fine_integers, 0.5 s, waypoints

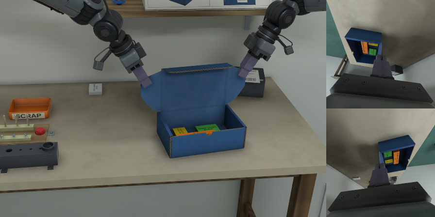R 267 -153 183, -2 50 -87, -100 -3 1, 2. L 247 156 183, 5 -50 -86, 100 6 3, 3. Base. Camera -969 351 746, 87 -18 -47, -19 -98 2
26658,-15286,18319,-19594,19107,5282,191,24703,15590,18330,18547,19652,-4727,336,0,0,0

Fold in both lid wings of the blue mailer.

24606,-14958,18191,-15497,21674,4015,0,22911,15050,18225,14441,22265,-3645,41,-6,13,0
